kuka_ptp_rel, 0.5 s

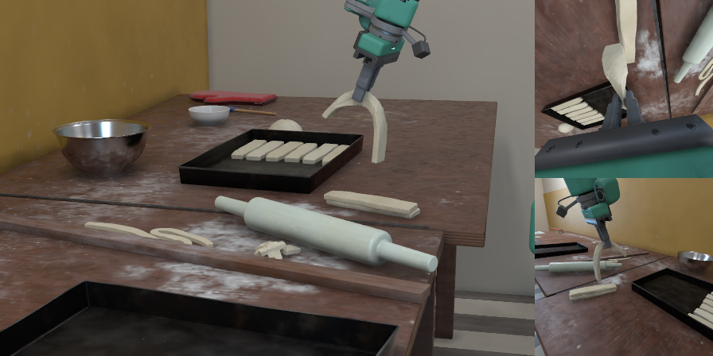R joints -36 3 8 29 -28 12 20, 473 262 214, 33 19 -92, -49 87 1, 10. Torso joints 266. Camera -888 1278 474, 83 -49 -24, -51 -86 -1

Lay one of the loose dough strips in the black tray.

PTP_REL {A1 -1.97, A2 4.34, A3 7.41, A4 -6.46, A5 -3.84, A6 2.98, A7 -16.55}
GRIP(9.3)
